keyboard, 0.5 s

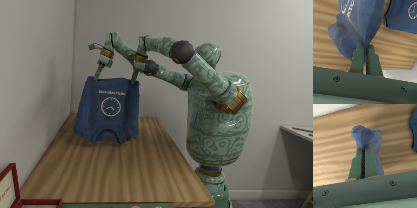R -295 139 1234, -33 94 -6, -17 0 98, 3. L -108 139 1263, -24 94 25, -17 -30 94, 7. Base. Camera 1319, 2 19 98, 99 -11 0

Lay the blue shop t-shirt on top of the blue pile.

R> d1 x3 L> x2
